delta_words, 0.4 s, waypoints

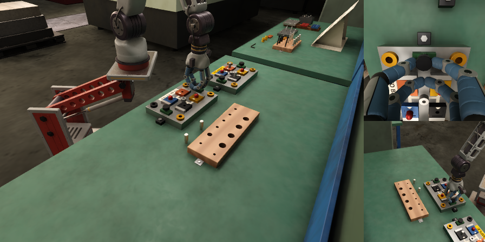R 70 442 823, 0 100 1, 81 0 -58, 22, tips 18 -19 147, 18 19 146, -18 6 142, -18 -6 142. Base. Camera 503, 1 61 79, 100 -2 0

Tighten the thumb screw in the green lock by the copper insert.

R left 7 away 15 cw 54 tipleft 1 close 15t500513495i500485495m500498499r500502499 B500500500
